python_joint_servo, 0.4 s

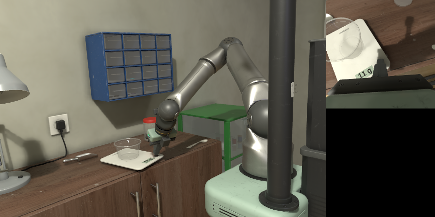R joints -137 -54 -107 138 -111 63 -64, 475 82 38, 53 -11 -84, -20 -98 0, 0. Torso joints 466. Camera -338 732 403, 75 -64 -18, -66 -75 -6
arm.servo_j([-2.397, -0.937, -1.860, 2.411, -1.932, 1.098, -1.110])
arm.gripper.move(0.000)
torso.move(0.466)

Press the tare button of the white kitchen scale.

arm.servo_j([-2.409, -0.953, -1.880, 2.410, -1.956, 1.103, -1.097])
